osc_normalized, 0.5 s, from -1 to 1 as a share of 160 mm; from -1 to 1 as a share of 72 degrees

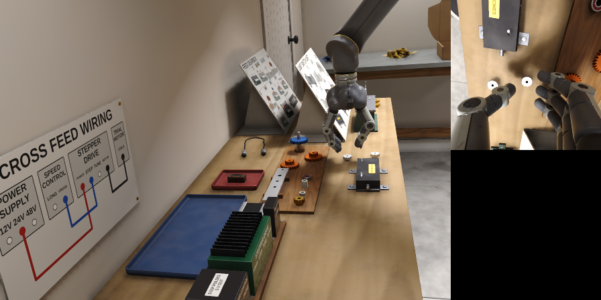R 582 -233 61, 0 0 -100, 88 48 0, 37, tips 0 -31 176, 30 29 178, 0 29 178, -30 29 179. Base. Camera -36 990 520, 64 -70 -32, -76 -64 -11

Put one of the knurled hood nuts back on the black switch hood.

[0.001, 0.001, -0.209, 0.000, 0.000, 0.007, 0.52, 0.000, 0.000, 0.000, 0.000, 0.000, 0.000, 0.000, 0.000, 0.000, 0.000, 0.000, 0.000, 0.000, 0.000, 0.000]
